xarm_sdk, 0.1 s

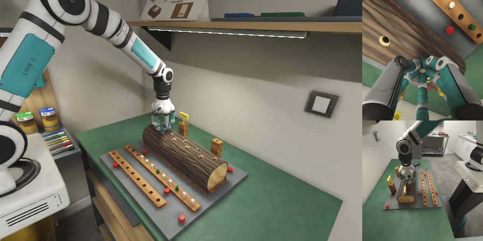R 610 95 139, 0 -1 -100, 31 95 0, 7, tips 0 -12 146, 11 -4 146, 7 9 146, -7 9 146, -11 -4 145. Base. Camera 132 -538 561, 62 66 -43, 74 -67 4
arm.set_servo_cartesian([610.3, 94.7, 139.5, -179.8, 0.2, 162.1])
arm.set_gripper_position(40)
arm.move_thumb(0.0, -12.1, 145.7)
arm.move_index(11.3, -3.9, 145.7)
arm.move_middle(6.8, 9.3, 145.6)
arm.move_ring(-6.9, 9.3, 145.7)
arm.move_little(-11.4, -4.2, 145.3)
base.move(0.0, 0.0, 0.0)

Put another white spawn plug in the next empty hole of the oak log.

arm.set_servo_cartesian([610.3, 94.9, 130.4, -179.8, 0.3, 162.1])
arm.set_gripper_position(45)
arm.move_thumb(0.0, -12.8, 145.5)
arm.move_index(11.8, -3.7, 145.6)
arm.move_middle(6.6, 10.1, 145.5)
arm.move_ring(-6.7, 10.1, 145.6)
arm.move_little(-12.1, -4.1, 145.3)
base.move(0.1, 0.0, 0.0)
